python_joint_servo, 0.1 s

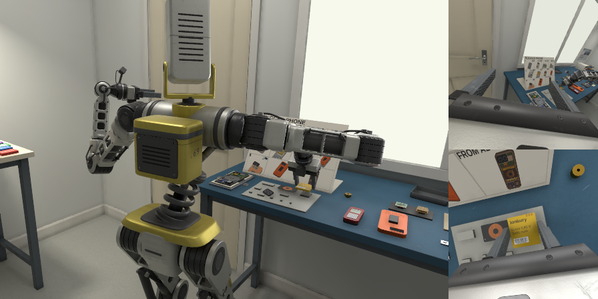R joints 72 77 -86 128 -124 70 64, 411 -306 55, 42 -5 -91, -12 -99 0, 57. L joints 7 41 63 130 -70 87 -13, 318 342 361, 77 -64 -7, -64 -77 -1, 110. Torso joints 408. Base. Camera -806 -523 500, 87 41 -26, 44 -90 4
right.servo_j([1.257, 1.345, -1.493, 2.240, -2.160, 1.223, 1.118])
right.gripper.move(0.057)
left.servo_j([0.117, 0.714, 1.097, 2.276, -1.221, 1.512, -0.232])
left.gripper.move(0.110)
torso.move(0.408)
base.move(0.000, 0.000, 0.000)

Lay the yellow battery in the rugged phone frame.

right.servo_j([1.331, 1.251, -1.505, 2.250, -2.121, 1.317, 1.185])
right.gripper.move(0.047)
left.servo_j([0.115, 0.711, 1.096, 2.276, -1.222, 1.513, -0.235])
